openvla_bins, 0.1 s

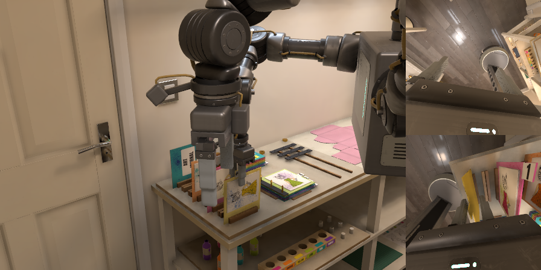R 110 142 1262, 4 94 35, -58 -26 77, 28. L 24 64 604, 4 93 35, 25 -35 90, 110. Base. Camera 1521, -4 -93 -35

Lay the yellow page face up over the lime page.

128 128 128 128 128 128 0 128 128 128 128 128 128 255 128 128 128
